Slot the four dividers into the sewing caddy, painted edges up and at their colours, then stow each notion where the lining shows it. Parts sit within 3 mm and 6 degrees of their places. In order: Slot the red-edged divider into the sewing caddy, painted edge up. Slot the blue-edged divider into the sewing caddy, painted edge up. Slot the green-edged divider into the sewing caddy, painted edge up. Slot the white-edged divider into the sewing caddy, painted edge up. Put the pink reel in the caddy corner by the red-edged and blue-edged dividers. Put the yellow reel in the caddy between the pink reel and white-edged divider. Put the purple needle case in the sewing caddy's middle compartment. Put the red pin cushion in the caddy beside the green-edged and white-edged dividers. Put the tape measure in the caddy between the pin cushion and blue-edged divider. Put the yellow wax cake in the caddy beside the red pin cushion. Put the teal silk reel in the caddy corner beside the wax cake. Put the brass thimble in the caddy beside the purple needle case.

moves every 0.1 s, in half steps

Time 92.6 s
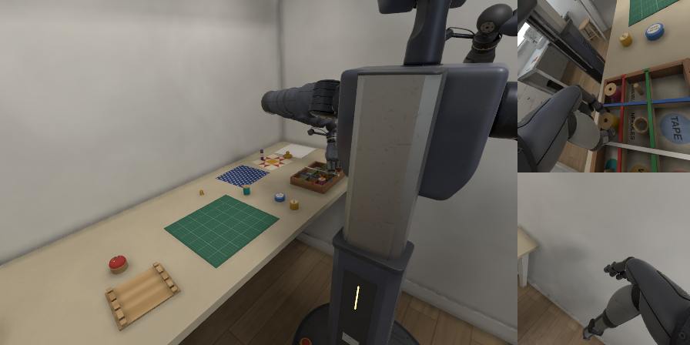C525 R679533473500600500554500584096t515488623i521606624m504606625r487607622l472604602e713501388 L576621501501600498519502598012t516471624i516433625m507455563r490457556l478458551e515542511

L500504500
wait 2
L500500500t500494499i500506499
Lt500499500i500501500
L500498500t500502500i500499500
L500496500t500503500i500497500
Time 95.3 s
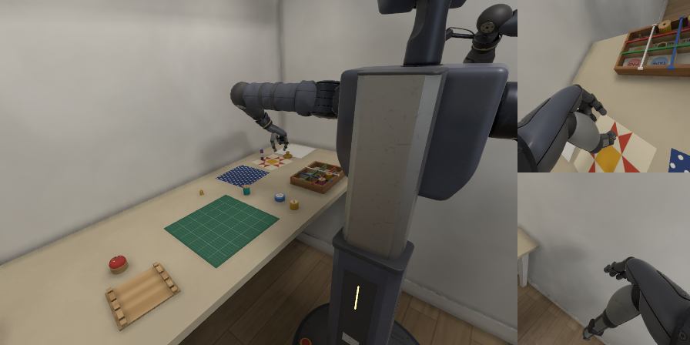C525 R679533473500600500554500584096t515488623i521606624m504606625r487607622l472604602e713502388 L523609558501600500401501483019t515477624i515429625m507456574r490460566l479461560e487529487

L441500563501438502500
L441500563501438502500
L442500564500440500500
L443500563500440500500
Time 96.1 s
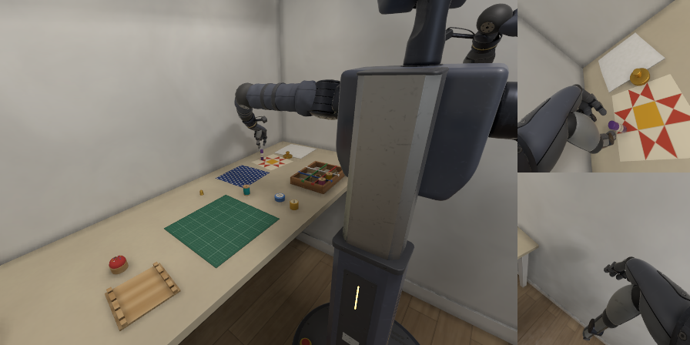C525 R679533473500600500554500584096t515488623i521606624m504606625r487607622l472604602e713502388 L500610583500600500445500417019t515477624i515429625m507456574r490460566l479461560e491531492

L492504510
hold
L502500499500500500500
hold
hold
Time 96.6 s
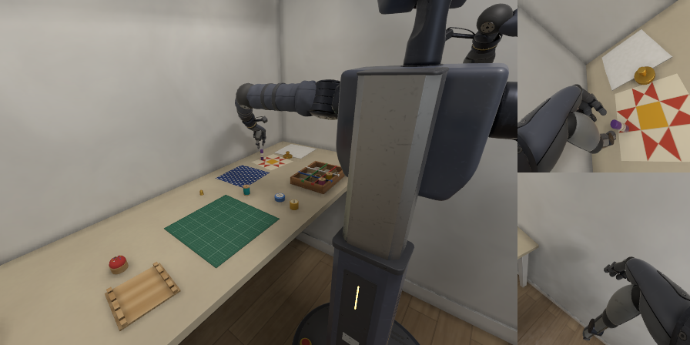C525 R679533473500600500554500584096t515488623i521606624m504606625r487607622l472604602e713502388 L500611584500600500447500415019t515477624i515429625m507456574r490460566l479461560e491531493

L500508500
L500516500
L503528501
L503536501
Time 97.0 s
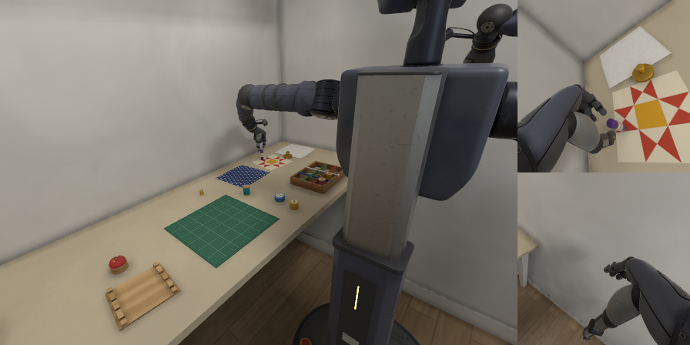C525 R679533473500600500554500584096t515488623i521606624m504606625r487607622l472604602e713502388 L500615584500600500447500415019t515477624i515429625m507456574r490460566l479461560e493532494

L503532501
L501522502
L500510500
hold
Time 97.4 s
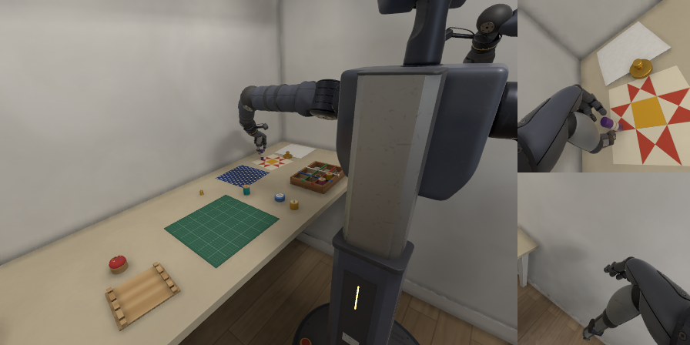C525 R679533473500600500554500584096t515488623i521606624m504606625r487607622l472604602e713502388 L500620584500600500447500415019t515477624i515429625m507456574r490460566l479461560e495534496

hold
hold
Lt500496500i500504500
Li500505500
Lt500496500i500505500
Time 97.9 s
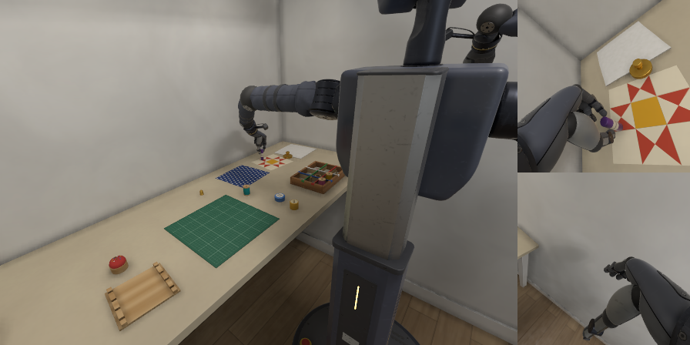C525 R679533473500600500554500584096t515488623i521606624m504606625r487607622l472604602e713502388 L500620584500600500447500415014t515473624i515433625m507456574r490460566l479461560e495534496

Lt500496500i501505500
Lt500496500i501505500
Li501505500
Lt500496500i500505500
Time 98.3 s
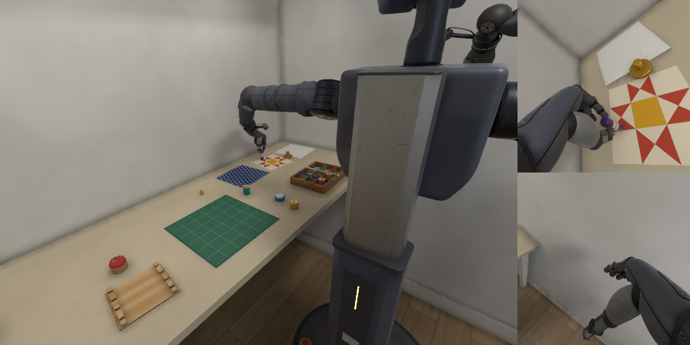C525 R679533473500600500554500584096t515488623i521606624m504606625r487607622l472604602e713502388 L500619584500600500447500415008t515470624i516438626m507456574r490460566l479461560e495534496

Li500505500
Lt500499499i500502499
Lt500495498i501506497m500500499r500500498l500500499
L500500500t501490497i502510496m500500497r500500497l500500497
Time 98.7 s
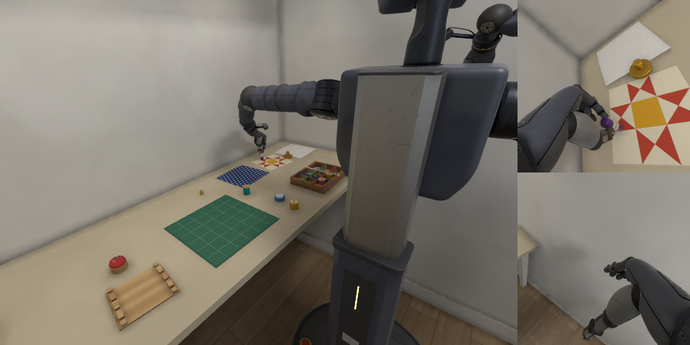C525 R679533473500600500554500584096t515488623i521606624m504606625r487607622l472604602e713502388 L500619584500600500447500415006t515469624i516440625m507456574r490460565l479461559e495534496

Lt501489497i502510497
L500498500m500500497r500500497
L500488500m500500497r500500497l501499498
L502474499i501510497m500500497l501499498
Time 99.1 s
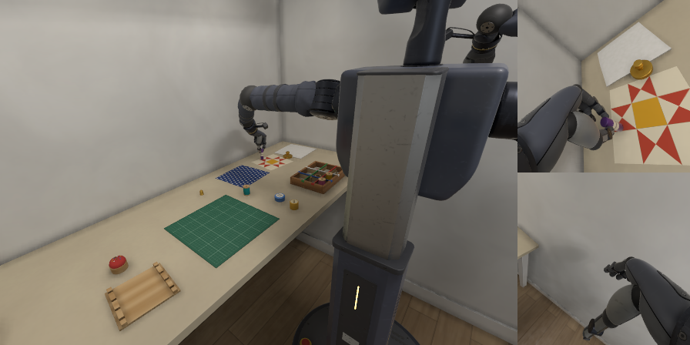C525 R679533473500600500554500584096t515488623i521606624m504606625r487607622l472604602e713502388 L500618584500600500447500415005t516468624i516440625m507456570r490460562l479460556e494534496

L509450492500504500500m500500497r500500497l501499498
L516430480500510500500m500500497r500500497l500500498
L531424460500522500500
L549430444500534500500m500500497r500499497l500500498
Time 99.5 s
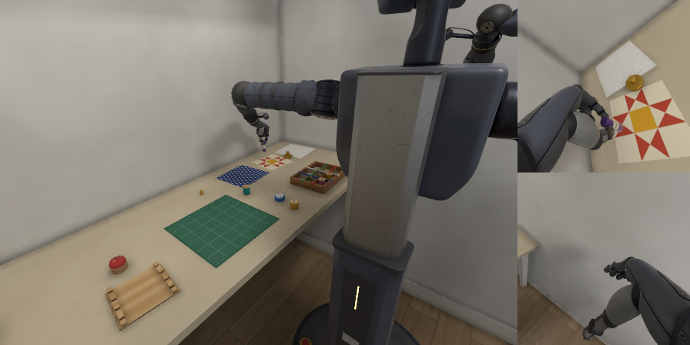C525 R679533473500600500554500584096t515488623i521606624m504606625r487607622l472604602e713502388 L505603578500600500437500422005t515469624i516440625m507456566r490460559l479460554e488528488

L566452428500544500500e467486450
L575474417500550500500m500500497l500499498
L577490414499552498500
L577500414497552499500m500499498r499499499
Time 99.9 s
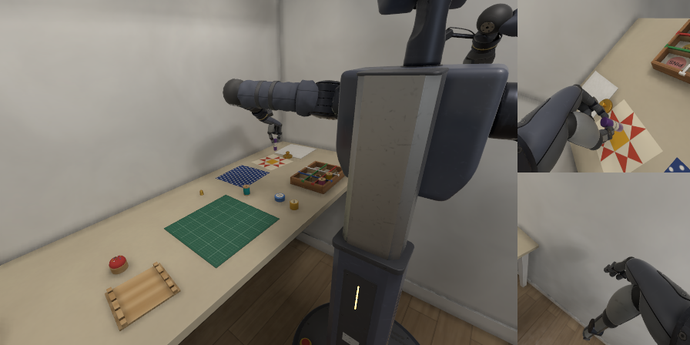C525 R679533473500600500554500584096t515488623i521606624m504606625r487607622l472604602e713502388 L521598560499600501413500450005t515469624i516440625m507456563r490459557l478459552e482525478

L579502413497554499500
L579502413499554498500
L579502413499552498500r500498499
L579502413497552499500
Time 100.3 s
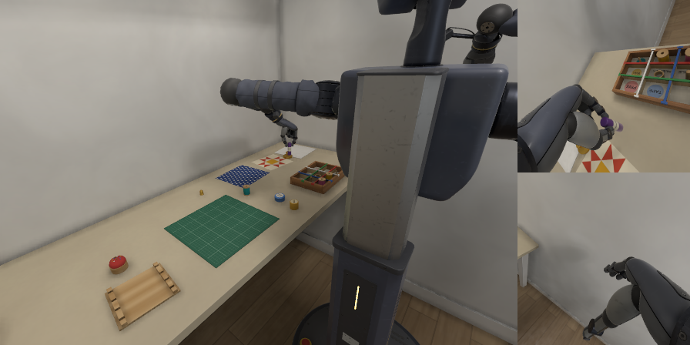C525 R679533473500600500554500584096t515488623i521606624m504606625r487607622l472604602e713502388 L536598543499600501401499483006t515469624i516440625m507455562r490458556l478459551e480524474

L579502413497554499500
L577502414499554498500
L577502414499552498500
L576502415497550499500
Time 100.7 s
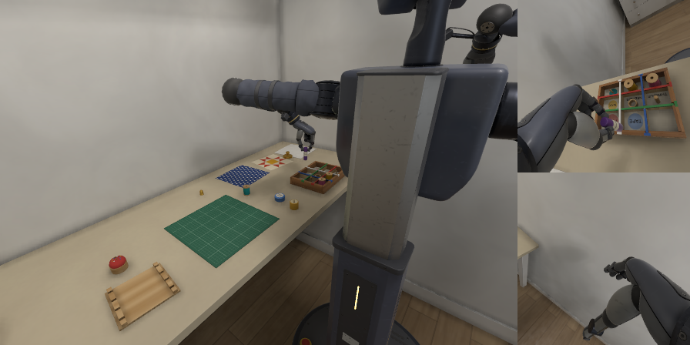C525 R679533473500600500554500584096t515488623i521606624m504606625r487607622l472604602e713502388 L555599521499600501404499528006t515469624i516440625m507455562r490457556l478459551e481525477

L566508426497544499500
L554518441500536500500
L536532460500524500500
L517544479497514499500
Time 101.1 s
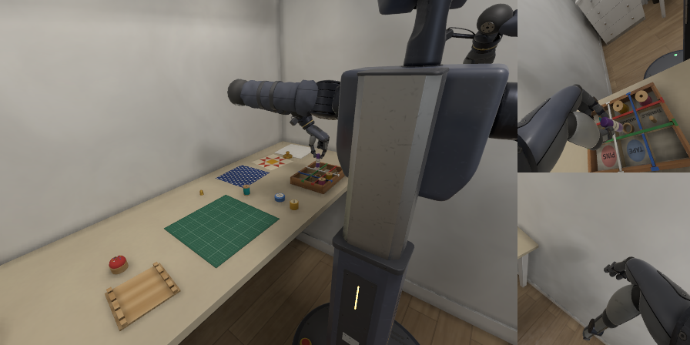C525 R679533473500600500554500584096t515488623i521606624m504606625r487607622l472604602e713502388 L565604510499600501414499550006t515469624i516440625m507455562r490457556l478459551e485526483

L507538493
L502524499
L500512500
hold
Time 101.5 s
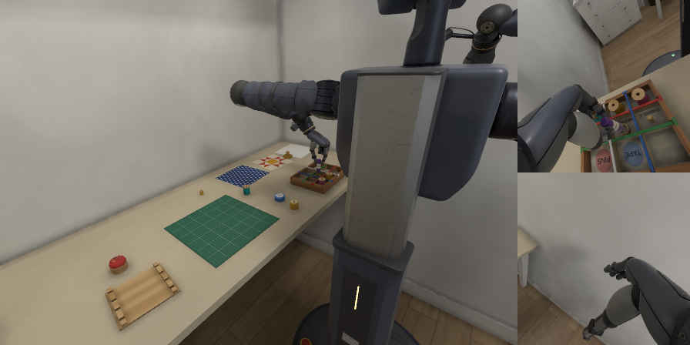C525 R679533473500600500554500584096t515488623i521606624m504606625r487607622l472604602e713502388 L566609509500600500414500551006t515469624i516440625m507455562r490457556l478459551e487528486

hold
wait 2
L497502499502500499500
L496504501502500496500
L497508499
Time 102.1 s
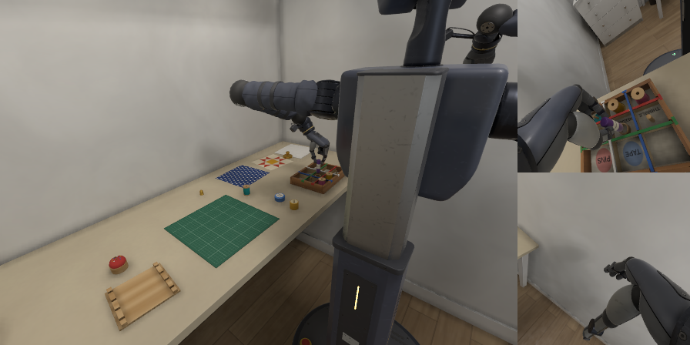C525 R679533473500600500554500584096t515488623i521606624m504606625r487607622l472604602e713502388 L565609509501600501414500551006t515469624i516440625m507455562r490457556l478459551e486527486

L500510500
L500510500
L500510500
L500510500
